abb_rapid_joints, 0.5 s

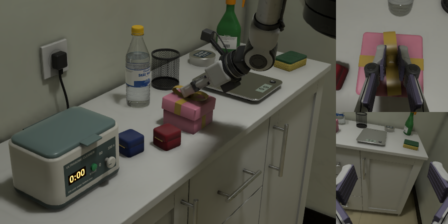R joints 104 40 94 93 -77 -6, 591 -341 208, 69 72 -7, 71 -67 20, 96. L joints 97 -9 77 -104 -44 -28, 695 309 93, 51 61 -61, 74 -67 -5, 16. Torso joints 780. Camera -539 565 646, 89 -15 -44, -15 -99 2
T_ROB_R: MoveAbsJ [103.8,40.2,94.5,93.4,-76.7,-6.1], vmax, fine, tool0;
T_ROB_R: g_MoveTo 96.0;
T_ROB_L: MoveAbsJ [97.5,-8.6,76.9,-104.4,-43.6,-28.4], vmax, fine, tool0;
T_ROB_L: g_MoveTo 15.8;
Set_torso [779.8];

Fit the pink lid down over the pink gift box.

T_ROB_R: MoveAbsJ [103.8,40.3,94.4,93.4,-76.7,-6.0], vmax, fine, tool0;
T_ROB_L: MoveAbsJ [95.6,-6.8,75.4,-107.3,-39.9,-25.0], vmax, fine, tool0;
T_ROB_L: g_MoveTo 15.2;
